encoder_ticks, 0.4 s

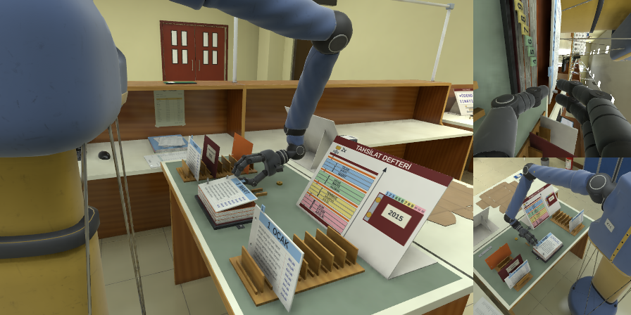R joints 59 73 -114 79 -54 71 -19, 386 -532 889, -24 92 -30, -6 29 95, 12, tips 0 -17 176, 15 17 178, -15 17 178. Torso joints 922. Base. Camera -664 -378 1333, 94 -12 -33, -12 -99 3
2714,2876,748,2944,1433,2860,1829,12,0,-17,176,15,17,178,-15,17,178,922,0,0,2048

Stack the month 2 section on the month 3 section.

2776,2989,809,3084,1421,2634,1905,20,0,-22,177,15,20,178,-15,20,178,922,0,0,2048
